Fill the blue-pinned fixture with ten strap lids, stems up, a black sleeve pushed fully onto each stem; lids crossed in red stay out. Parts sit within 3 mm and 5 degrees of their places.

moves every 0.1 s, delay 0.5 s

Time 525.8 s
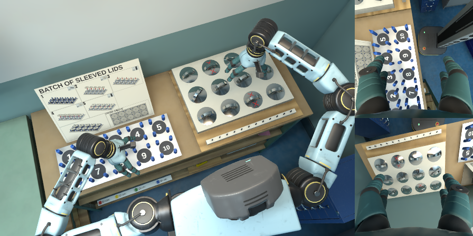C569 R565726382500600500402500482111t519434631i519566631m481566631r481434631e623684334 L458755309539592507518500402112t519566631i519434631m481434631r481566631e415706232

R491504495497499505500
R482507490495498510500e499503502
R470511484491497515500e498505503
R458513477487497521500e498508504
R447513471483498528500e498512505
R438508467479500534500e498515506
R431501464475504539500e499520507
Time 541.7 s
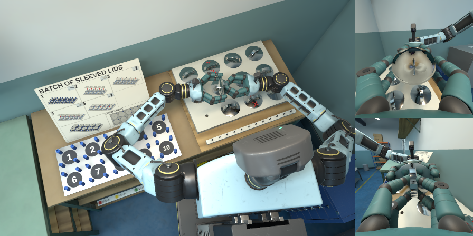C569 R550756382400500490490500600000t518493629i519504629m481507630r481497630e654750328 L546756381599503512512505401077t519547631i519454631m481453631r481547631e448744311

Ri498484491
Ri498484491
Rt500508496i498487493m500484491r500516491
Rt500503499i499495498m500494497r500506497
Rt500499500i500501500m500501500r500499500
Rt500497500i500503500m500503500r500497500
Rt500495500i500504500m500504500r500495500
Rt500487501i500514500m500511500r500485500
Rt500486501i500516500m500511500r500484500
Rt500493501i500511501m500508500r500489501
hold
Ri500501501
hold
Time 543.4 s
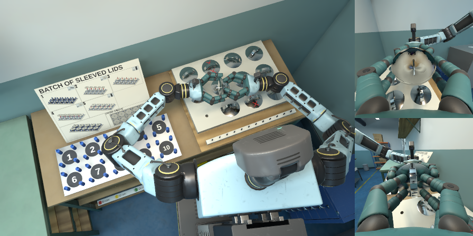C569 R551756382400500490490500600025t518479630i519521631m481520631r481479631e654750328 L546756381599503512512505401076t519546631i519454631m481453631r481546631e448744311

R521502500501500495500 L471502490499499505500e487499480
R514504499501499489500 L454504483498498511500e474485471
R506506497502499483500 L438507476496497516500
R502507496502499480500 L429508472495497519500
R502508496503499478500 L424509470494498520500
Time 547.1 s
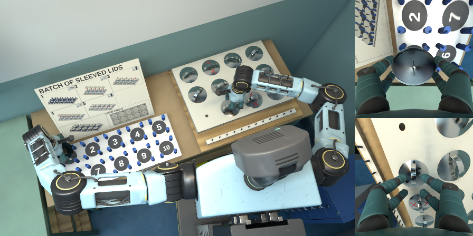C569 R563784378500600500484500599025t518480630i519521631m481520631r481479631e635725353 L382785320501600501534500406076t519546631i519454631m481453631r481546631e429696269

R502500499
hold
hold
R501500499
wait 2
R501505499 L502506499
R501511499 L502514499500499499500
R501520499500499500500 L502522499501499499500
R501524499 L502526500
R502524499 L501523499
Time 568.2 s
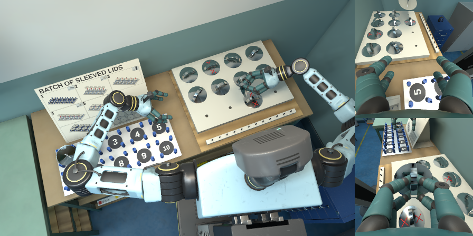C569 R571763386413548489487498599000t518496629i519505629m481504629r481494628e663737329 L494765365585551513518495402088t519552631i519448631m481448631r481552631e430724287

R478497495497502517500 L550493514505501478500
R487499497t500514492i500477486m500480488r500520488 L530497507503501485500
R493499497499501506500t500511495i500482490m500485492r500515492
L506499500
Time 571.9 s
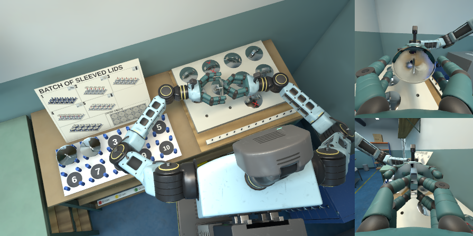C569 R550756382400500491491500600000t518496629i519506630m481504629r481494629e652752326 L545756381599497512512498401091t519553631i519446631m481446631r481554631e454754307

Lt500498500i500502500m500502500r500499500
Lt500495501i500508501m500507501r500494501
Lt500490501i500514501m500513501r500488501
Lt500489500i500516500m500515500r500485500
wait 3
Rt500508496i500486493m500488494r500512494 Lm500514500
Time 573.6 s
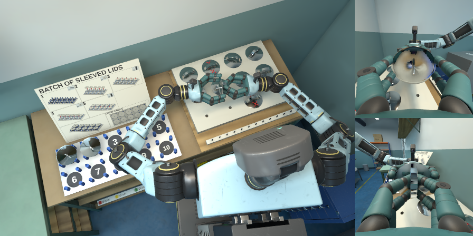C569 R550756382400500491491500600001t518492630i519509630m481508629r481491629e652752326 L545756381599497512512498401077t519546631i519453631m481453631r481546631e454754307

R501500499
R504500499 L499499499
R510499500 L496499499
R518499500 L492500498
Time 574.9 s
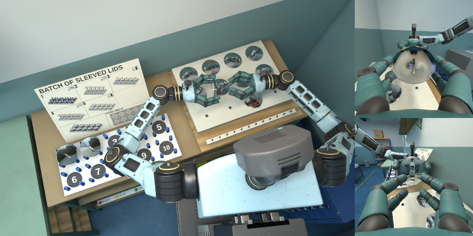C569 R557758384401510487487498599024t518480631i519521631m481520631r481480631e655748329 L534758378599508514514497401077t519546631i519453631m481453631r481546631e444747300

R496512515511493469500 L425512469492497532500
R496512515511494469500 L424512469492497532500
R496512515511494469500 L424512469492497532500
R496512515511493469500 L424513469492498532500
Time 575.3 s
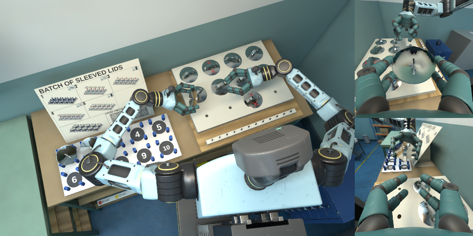C569 R556763388411542482477492597024t518480631i519521631m481520631r481480631e652739339 L510763368590540516519495402077t519546631i519453631m481453631r481546631e431727288

R495513514511493470500 L425513469492498532500
R495513514511493470500 L425513469492497533500
R495514514511493470500 L425513469492497533500
R495514514511493469500 L426513469492497533500
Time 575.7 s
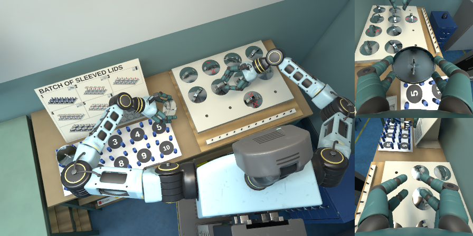C569 R555768393431570483467490594024t518480631i519521631m481520631r481480631e644731347 L486768359571569514525495403077t519546631i519453631m481453631r481546631e428710278

R495514513511493470500 L427515469492497532500
R495515512510493472500e450483509 L431517471493497531500
R496520509508495478500 L447523477495498524500
R498525505506496485500 L465526485497499516500
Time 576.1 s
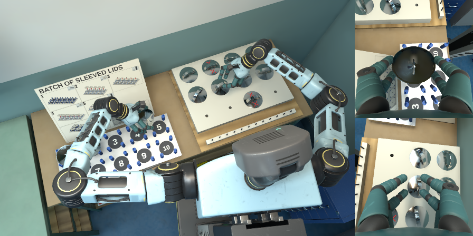C569 R554773398459590487456493590024t518480631i519521631m481520631r481480631e631725354 L461773349543590510529496404077t519546631i519453631m481453631r481546631e429698271

R500521502 L483521492498499509500
hold
hold
L500501498500500501500
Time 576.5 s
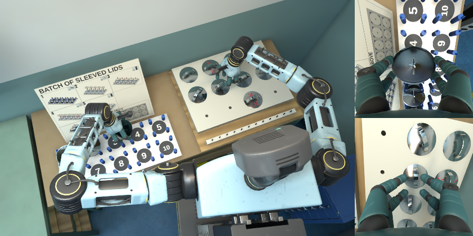C569 R553778403491599496448499585024t518480631i519521631m481520631r481480631e616720357 L438778340511599503533499406077t519546631i519453631m481453631r481546631e431691269

R500500498
hold
R500503498500501500500 L501503499
R501508498 L501510499499500501500
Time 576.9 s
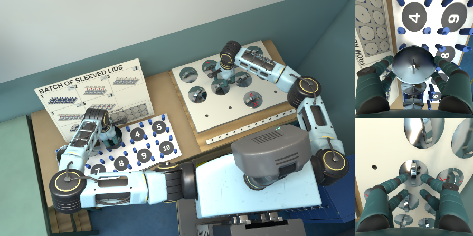C569 R552784405500600500446501584024t518480631i519521631m481520631r481480631e613721357 L431785338501600500534500406077t519546631i519453631m481453631r481546631e430692270

R502515498500502501500 L501518499
R502522498500503501500 L500525499498501501500
R501524498 L500525499
R501523498500502500500 L501521499
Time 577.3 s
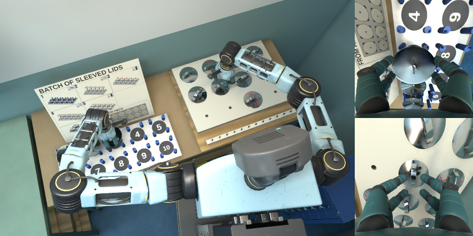C569 R552784405500600500446500584024t518480631i519521631m481520631r481480631e612721357 L431785337500600500534500406077t519546631i519453631m481453631r481546631e430692270

R501516499 L501513499
L501506499
hold
R501501499
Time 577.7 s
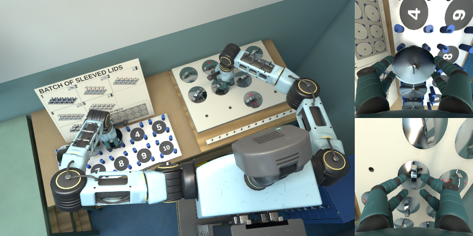C569 R552789404500600500448500585024t518480631i519521631m481520631r481480631e612724357 L431791337500600499534499406077t519546631i519453631m481453631r481546631e429697272

hold
hold
hold
hold
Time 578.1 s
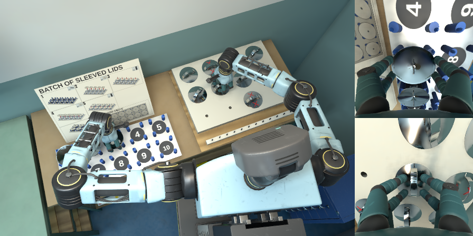C569 R552794404500600500449501586024t518480631i519521631m481520631r481480631e611726356 L431796337499600498533498406077t519546631i519453631m481453631r481546631e428700273

R502499499 Lt499490500i501515500m501514500r501487500
L502499499
Li501515500m501514500r501487500
Li501515500m501514500r501487500
Li501515500m501514500r501487500
Li501515500m501514500r501487500
Li501515500m501514500r501487500
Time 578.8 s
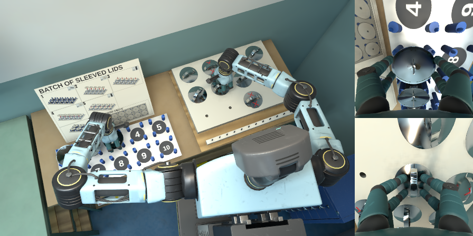C569 R552795404500600500449500586024t518480631i519521631m481520631r481480631e611726356 L431796337499600498533499406077t519546631i519453631m481453631r481546631e428700273

Rt500504500i500496500m500496500r500504500 Lt499493500i501511500m501511500r501490500
Lt500498500i500504500m500504500r500497500
Rt500504500r500505500 Lt500501500i500499500m500499500r500501500
Rt500504500i500496500m500496500r500505500 Lt500503500i500497500m500497500r500503500
Rt500504500m500496500r500504500 Lt500505500i500495500m500495500r500504500
Rt500504500i500496500r500504500 Lr500504500
Rt500504500i500496500m500496500r500505500 Li500499500m500498500
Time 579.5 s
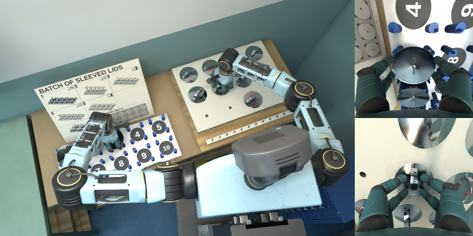C569 R553795404500600500449500586021t518481631i519519631m481519631r481481631e611726356 L431796337499600498533499406078t519546631i519452631m481453631r481546631e428700273

Rt500504500m500496500
Rt500504500i500496500r500505500
Rt500504500i500496500m500496500r500505500
Rt501504500m500496500r500505500
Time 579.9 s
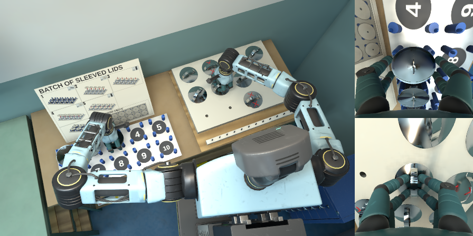C569 R553795404500600500449500586012t518486631i519515631m481514631r481486631e611726356 L431796337499600498533499406086t519551631i519449631m481449631r481550631e428700273

Rt501500500i500501500
Rt500503498i500494497m500495497r500506497
Rt500510494i500482491m500484491r500517490
Rt500518490i500472484m500474484r500526483
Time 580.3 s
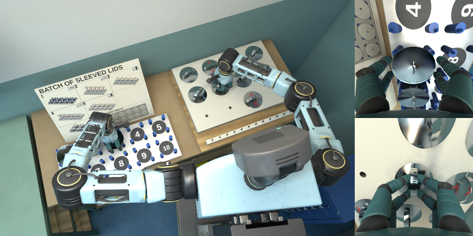C569 R553795404500600500449500586004t518491631i519511631m481510631r481491631e611726356 L431796337499600498533499406088t519552631i519448631m481448631r481552631e428700273

Rt500517490i500474484m500473482r500527481
R501498499i500476485m500474483r500526482 L501498499
R501493499t500516491 L501494499
R501485499 L501487499
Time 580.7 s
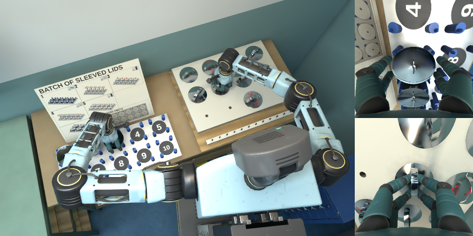C569 R553795404500600500449500586000t519493630i519509630m481508630r481494631e611726356 L431796337499600498533499406088t519552631i519448631m481448631r481552631e428700273

R502473499 L501477499
R502465498500501502500 L504470500500500499500
R503465495498502508500 L520469507502501492500
R504471491495504516500e531495500 L539473515504502484500
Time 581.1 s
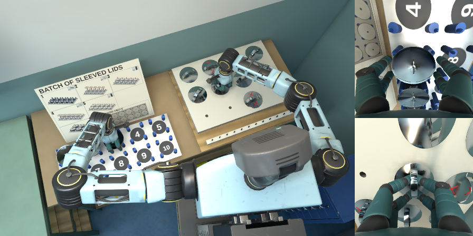C569 R552794404500600500449500586000t518496628i519505629m481506629r481497629e611726356 L431796337499600498533499406088t519552631i519448631m481448631r481552631e428699273

R505477487492505523500 L556476523505503477500
R506479485491506527500 L565478527506503473500
R505480484490506529500 L569478529506503470500
R505479484490507529500 L570478529507503469500
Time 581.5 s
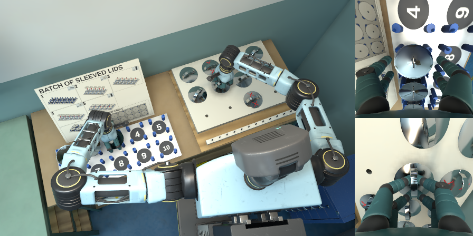C569 R552786404499600500449500586000t518496629i519505629m481506629r481497629e614723357 L431789337500600499533499406088t519552631i519448631m481448631r481552631e429695271

R505480483490507530500 L570478529507504469500
R506480483490507530500 L570478529508504469500
R506481483490506530500 L571478530508504470500
R506481484490506530500 L572479530507503470500
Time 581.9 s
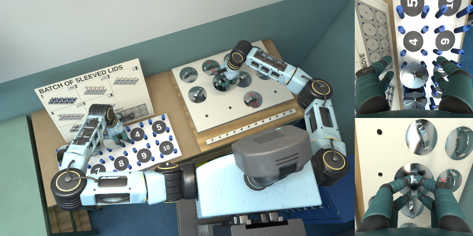C569 R553779400475597493454495589000t518496628i519505629m481506629r481497629e628724355 L448781345523597503530496405088t519552631i519448631m481448631r481552631e429699272

R505481484490506530500e529519476 L572479530507503469500
R505481484490507530500e527519474 L572479530507503469500
R505481483490507530500e524520473 L571479530507503469500
R504482482490507531500e520522472 L571479530508503469500
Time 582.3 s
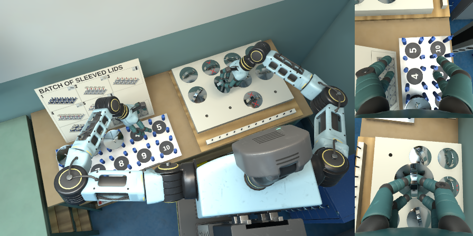C569 R554772395446583487464491593000t518496628i519505629m481506629r481497629e641730349 L471774354553584509525494403088t519552631i519448631m481448631r481552631e428709277

R504482482490506531500 L572479530508503470500
R503483483490506531500 L572479529508503470500e530550536
R499485485490507530500 L571481527507503469500e537550536
R494488487490507528500 L567484525507502469500e542549533
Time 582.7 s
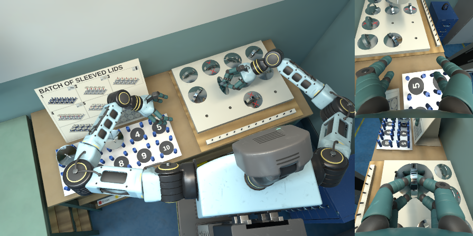C569 R554766390422560484473491596000t518496628i519505629m481506629r481497629e650736341 L494767364578562511519494402088t519552631i519448631m481448631r481552631e430724286

R490492490492506524500 L556489518506502473500
R488496493494504519500 L541494511505501478500
R490499495496503513500 L525498505503500486500
hold
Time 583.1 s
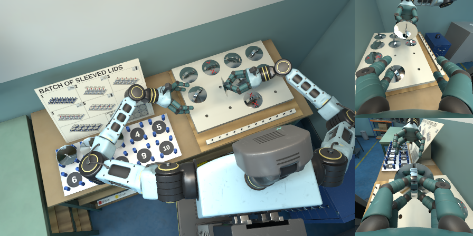C569 R555759385406530485482494598000t518496628i519505629m481506629r481497629e655743332 L516760374594533512513497401088t519552631i519448631m481448631r481552631e438740298

hold
R499499499
hold
hold
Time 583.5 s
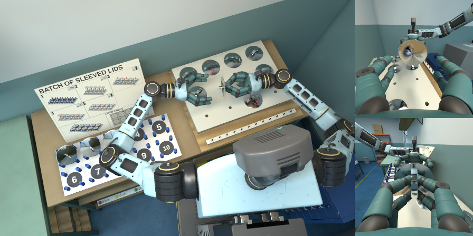C569 R552756382401506489489499599000t518496628i519505629m481506629r481497629e654749328 L532756380599507510510499400088t519552631i519448631m481448631r481552631e448750304

hold
hold
hold
R499499498 L499500498
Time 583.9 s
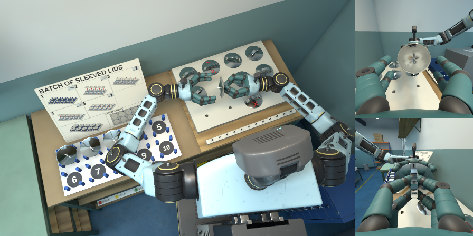C569 R551756382400500490490500600000t518496628i519505629m481506629r481497629e652752326 L535756380599500510510500401088t519552631i519448631m481448631r481552631e451753304

hold
hold
R500500499 L500499499
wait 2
L511499500501501501500t500502500i500497500m500497500r500503500
L521498501
L529498501m500498500
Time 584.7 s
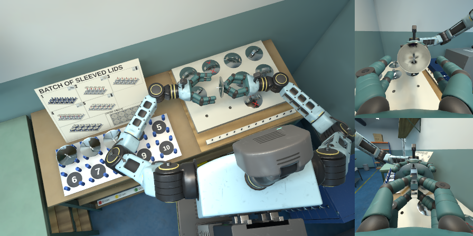C569 R550756382400500490490500600000t518496628i519505629m481506629r481497629e652752327 L535756380599500510510500401088t519552631i519448631m481448631r481552631e451753304

L529498502501500501500
L521499501
L512499500
hold
hold
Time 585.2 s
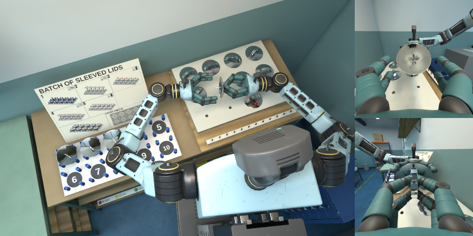C569 R550756382400500490490500600000t518496628i519505629m481506629r481497629e652752327 L539756381600501510510501400091t519554631i519446631m481446631r481554631e453753306

hold
hold
Lt500494500i500505500m500505500r500496500
hold
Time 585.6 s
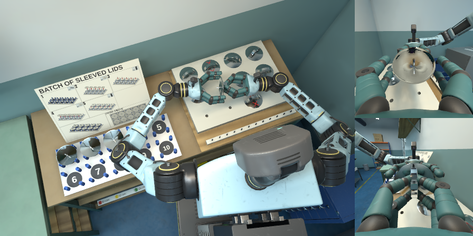C569 R550756382400500490490500600000t518496628i519505629m481506629r481497629e652752327 L545756381600501510510501400092t519554631i519446631m481446631r481554631e455754308

Lt500494500i500505500m500505500r500496500
Lt500494500i500505500m500505500r500496500
Lt500494500i500505500m500505500r500496500
Lt500499500i500505500m500501500r500496500
Li500501500r500496500
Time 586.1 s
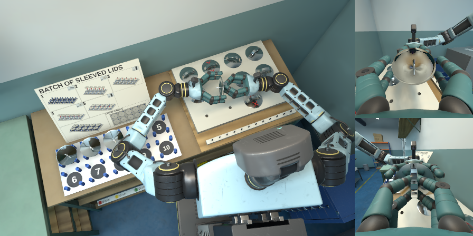C569 R550756382400500490490500600000t518496628i519505629m481506629r481497629e652752327 L545756381600501510510501400088t519551631i519447631m481448631r481553631e455754308

Lt500496500i500504500m500505500
Lt500491501i500510501m500511501r500491501
Lt500488500i500515500m500516500r500486500
Li500515500m500516500
hold
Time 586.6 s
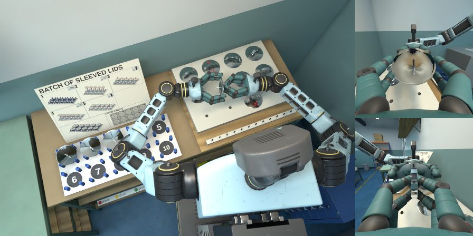C569 R550756382400500490490500600000t518496629i519505629m481506629r481497629e652752327 L546756381600501510510501400074t519545631i519454631m481453631r481547631e455754308

hold
Rt500511494i500481489m500480488r500520488
Rt500504499i500493497m500493497r500507497
Rt500499500i500501500m500501500r500499500
Rt500497500i500503500m500503500r500497500
Rt500495500i500504500m500504500r500495500
Rt501487501i500512501m500510501r500487501
Rt501486501i500515501m500511501r500486501
Rt501491501i500511501
Rt500497501i500504501
hold
R501499499
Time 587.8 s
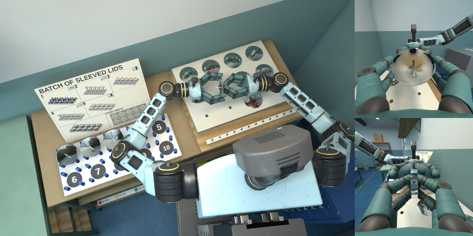C569 R550756382400500490490500600003t518491629i519510630m481510630r481492630e652752327 L545756381600501510510501400074t519544631i519454631m481453631r481547631e455754308

R504499499 L498499498
R510499500 L496500498
R518499500 L492499498
R524500502501499498500 L486500497500500502500
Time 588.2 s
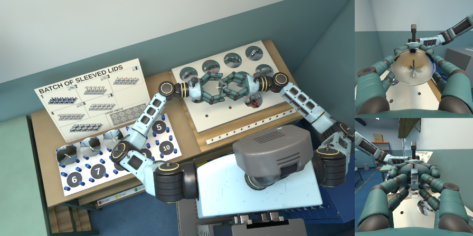C569 R550756382400500490490500600025t519480631i519521631m481520631r481480631e652752327 L545756381600501510510501400074t519544631i519455631m481453631r481547631e455754308

R524504507503497491500 L472503490498499510500
R521508514506495482500 L457508483496497519500e461467482
R517511520509493474500 L444511477494496527500
R516512523511493469500 L437513474493496531500
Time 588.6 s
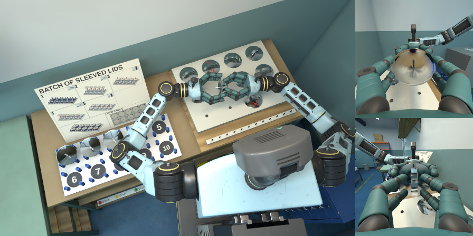C569 R553756382400500490490500600025t519480631i519521631m481520631r481479631e654752326 L544756381600501510510501400074t519544631i519455631m481453631r481547631e455754308

R517513524512492467500 L434514472492496533500
R518513525512492466500 L434514472492496534500
R518514525512492465500 L434514472492495535500
R517514525512493465500e483469530 L434514472492495535500
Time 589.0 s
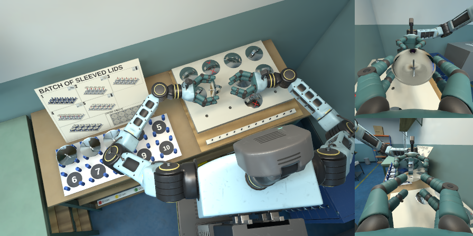C569 R560759386402515486486497599025t519480631i519521631m481520631r481479631e656746329 L533758377598518512512500401074t519544631i519455631m481453631r481547631e444746302

R516514524512493465500 L434515471492495535500
R516513524512493466500 L434515472491496535500
R516514524512492466500 L434515472491496535500
R515514524512492466500 L434515473491496535500
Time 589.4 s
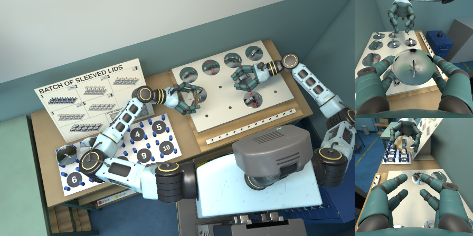C569 R565764394415550482474491596025t519480631i519521631m481521631r481479631e653738338 L512764369584552514518497402074t519544631i519455631m481453631r481547631e433729292

R515515523512492466500 L435516472492495535500
R515515523512492466500 L435516472492495535500
R515515523512492466500 L436517472492495535500
R514516522512492467500 L439519474492496533500
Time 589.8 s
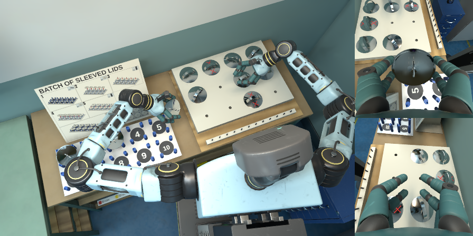C569 R571770402441579484463491592025t519480631i519521631m481521631r481479631e646729347 L491769360558580512525496403074t519544631i519455631m481453631r481547631e428716284

R511522517510494474500 L453524480493497526500
R507527511507495482500 L470528487496498518500
R504523505504497490500 L486522493
L495513496
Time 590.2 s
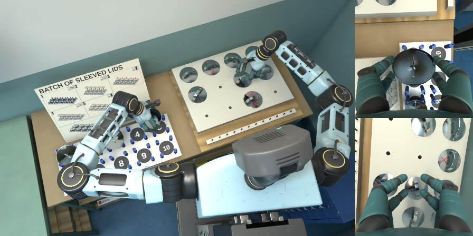C569 R577775410475596491452495587025t519480631i519521631m481521631r481479631e637723353 L469775351524597506531498405074t519544631i519455631m481453631r481547631e428709278

hold
hold
hold
L501500499
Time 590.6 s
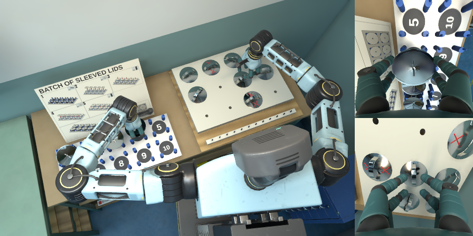C569 R580782415499600499446500584025t519480631i519521631m481521631r481479631e629722355 L456784346502600501534500406074t519544631i519455631m481453631r481547631e428709277

hold
Li501513500m501515500r501487500
R501500499
hold
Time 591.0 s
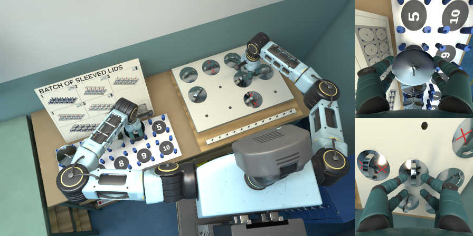C569 R580784415500600500446500584025t519480631i519521631m481521631r481479631e628723355 L456785346500600501534501406074t519544631i519455631m481453631r481547631e428709277

R502500499
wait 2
R501505498 L501507500499500500500
R501512498e498502500 L502515500498500500500
R501520498 L502523500497500500500
R501524499 L503526500t499491500i501513500m501515500r501487500
R501523499 L502523500i501513500m501515500r501487500
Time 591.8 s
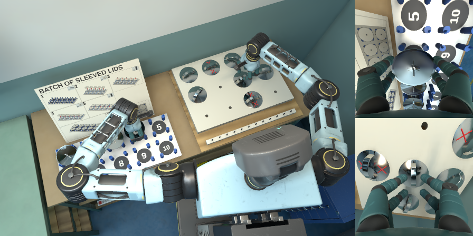C569 R580784415500600500446500584025t519480631i519521631m481521631r481479631e628723355 L456785346500600501534501406074t519544631i519455631m481453631r481547631e428709277

R502519499 L502518499i501513500m501515500r501487500
R502512499 Li501513500m501515500r501487500
L501504499i501513500m501515500r501487500
R501502498 L501501499i501513500m501515500r501487500
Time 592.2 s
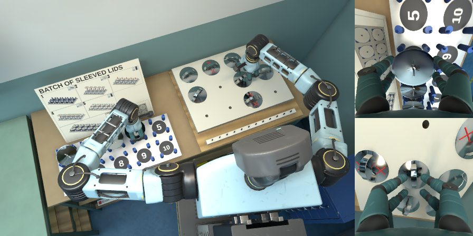C569 R580788415500600500446500584025t519480631i519521631m481521631r481479631e628724355 L456790346500600498534498406074t519544631i519455631m481453631r481547631e428714280

Li501513500m501515500r501487500
Li501513500m501515500r501487500
Li501513500m501515500r501487500
Li501513500m501515500r501487500
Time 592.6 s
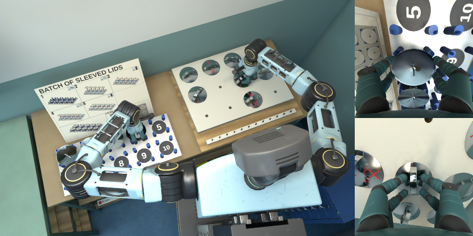C569 R580794415500600500446501584025t519480631i519521631m481521631r481479631e627726355 L456796346500600498534498406074t519544631i519455631m481453631r481547631e428716281

Li501513500m501515500r501487500
L502498499i501513500m501515500r501487500
R502499499 Li501513500m501515500r501487500
Li501513500m501515500r501487500
Li501513500m501515500r501487500
R501499499 Li501513500m501515500r501487500
Li501513500m501515500r501487500
Li501513500m501515500r501487500
Rt500505500i500495500m500496500r500504500 Lt500495500i501507500m501508500r501493500
